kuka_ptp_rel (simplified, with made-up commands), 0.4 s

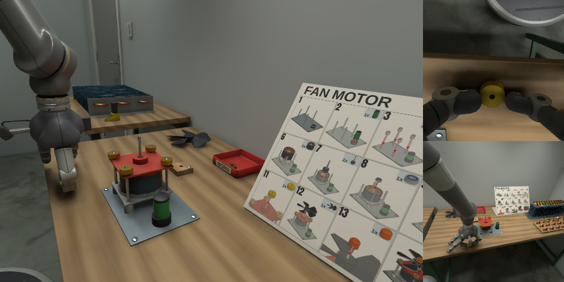R joints 39 16 -6 133 -4 37 -142, 335 -257 812, 1 3 -100, 12 99 3, 25, tips 0 -25 158, 30 125 157, 0 23 160, -30 125 157. Torso joints 658. Camera 223 -852 1111, 66 67 -33, 73 -69 5

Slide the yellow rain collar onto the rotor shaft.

GRIP(18.2)
SET_thumb({thumb_x 0.0, thumb_y -0.1, thumb_z -1.0})
SET_index({index_x 0.0, index_y -2.1, index_z 1.8})
SET_middle({middle_x 0.0, middle_y -5.2, middle_z -1.7})
SET_ring({ring_x 0.0, ring_y -0.7, ring_z 1.6})
